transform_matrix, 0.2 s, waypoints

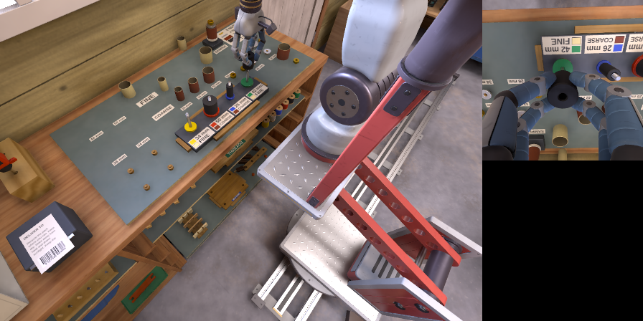R 643 -52 968, 0 0 -100, 1 100 0, 15, tips 19 -15 146, 18 16 145, -18 16 145, -18 -16 146. Base. Camera 228 465 1444, 32 -38 -87, -75 -66 1
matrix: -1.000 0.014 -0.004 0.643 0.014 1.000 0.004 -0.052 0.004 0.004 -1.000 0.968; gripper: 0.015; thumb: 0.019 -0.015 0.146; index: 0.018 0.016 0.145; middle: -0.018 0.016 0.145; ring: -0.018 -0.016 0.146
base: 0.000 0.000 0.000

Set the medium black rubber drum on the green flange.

matrix: -1.000 0.014 -0.003 0.644 0.014 1.000 0.004 -0.052 0.003 0.004 -1.000 0.964; gripper: 0.001; thumb: 0.019 -0.004 0.140; index: 0.018 -0.001 0.138; middle: -0.018 -0.001 0.138; ring: -0.018 0.001 0.139
